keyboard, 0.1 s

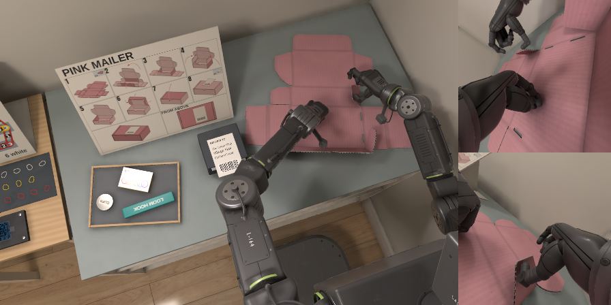R 379 1031 536, -38 88 30, -47 -46 75, 31, tips 20 8 91, 13 67 91, 5 37 62, -8 34 56, -18 33 50. L 268 1080 436, 0 100 3, -66 2 -75, 0, tips 11 -51 96, 17 -31 98, 4 -35 99, -10 -39 99, -23 -44 92. Base. Camera 1888, 0 95 30, 100 0 0

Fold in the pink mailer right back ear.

R> a6 f8 l1 thumb -1 1 0
